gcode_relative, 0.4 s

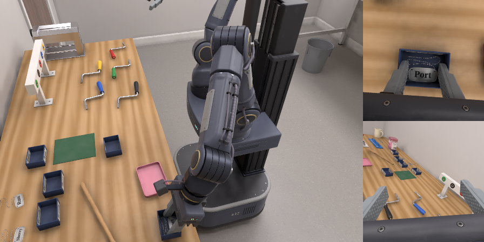R 331 -265 293, 65 75 -11, 73 -57 38, 110. L 410 546 17, 41 -2 -91, -5 -100 0, 44. Base. Camera 483 898 688, -20 -71 -67, -96 27 0

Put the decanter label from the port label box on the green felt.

T1 G91 G1 X0.3 Y0.4 Z0.0
T2 G91 G1 X3.0 Y0.6 Z24.3 A0.0 B0.0 C0.0 S40.5
